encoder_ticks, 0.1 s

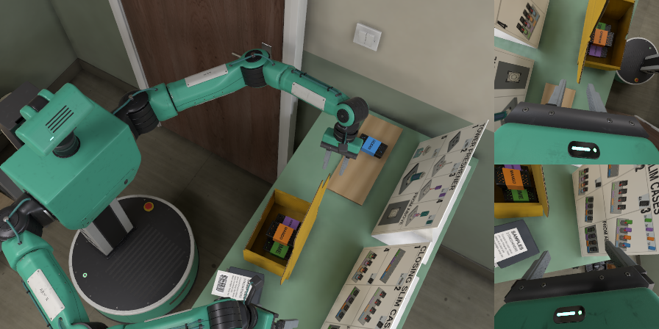R joints 91 16 -70 64 87 -72 -58, 790 3 233, 34 50 -80, 88 13 45, 110. L joints 104 58 -89 66 112 -96 -66, 673 469 231, 8 -37 -93, -98 -21 0, 42. Torso joints 576. Base. Camera 945 -250 1567, -32 37 -87, 79 61 -3
3078,2234,1256,2780,3040,1231,1386,110,3228,2705,1040,2797,3325,955,1300,42,576,0,0,2048

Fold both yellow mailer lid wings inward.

3082,2224,1271,2733,3159,1168,1382,110,3236,2704,1029,2796,3330,958,1298,42,576,0,0,2048
